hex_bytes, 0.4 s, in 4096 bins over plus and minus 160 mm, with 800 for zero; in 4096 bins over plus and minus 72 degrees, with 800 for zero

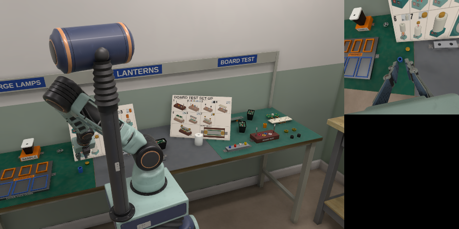R -486 775 1167, -32 81 49, 83 0 55, 23. Base. Camera 907, -1 42 91, 100 2 0

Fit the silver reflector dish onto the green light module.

800800800800800800D48800992803
